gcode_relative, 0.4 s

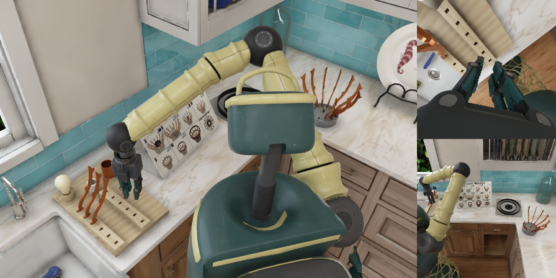R 406 287 190, 1 -2 -100, -38 -92 2, 22. Base. Camera -445 258 1143, 72 -19 -66, -24 -97 1

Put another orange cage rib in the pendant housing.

G91 G1 X-0.8 Y95.6 Z-13.4 A0.5 B0.1 C-22.1 S22.0
